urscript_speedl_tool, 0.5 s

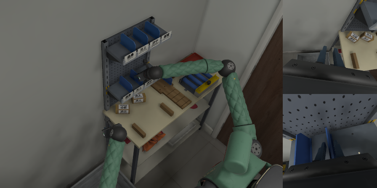R 75 1337 1289, -49 70 52, 73 0 68, 26. L -94 1409 904, -34 71 62, 88 0 48, 22. Base. Camera 1656, 6 76 64, 100 -8 0

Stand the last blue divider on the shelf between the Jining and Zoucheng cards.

speedl(in_tool([-0.048, 0.046, -0.177, 0.00, 0.00, 0.00]), a=5) # right
rq_move(195) # right
speedl(in_tool([-0.001, -0.001, -0.002, 0.00, 0.00, 0.00]), a=5) # left
rq_move(203) # left
set_base([0.000, 0.000, 0.000])
